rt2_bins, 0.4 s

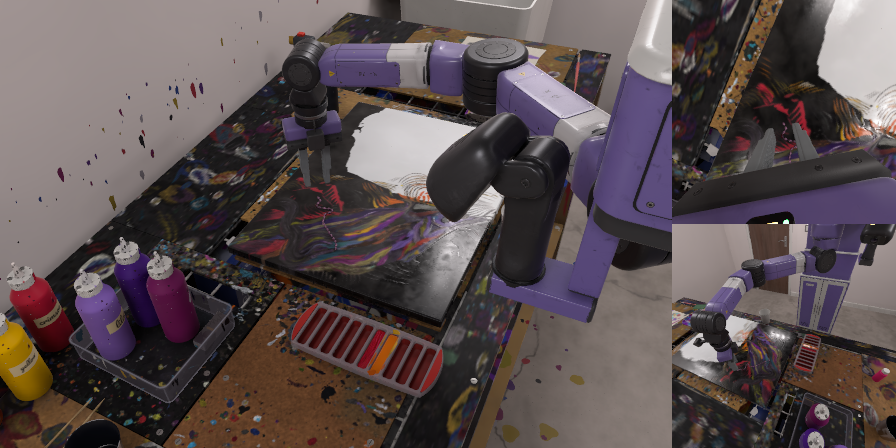R 921 -238 92, 0 0 -100, -76 -65 0, 31. Camera 376 634 880, 37 -64 -67, -89 -46 -5

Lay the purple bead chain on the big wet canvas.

0 128 128 187 128 128 128 151
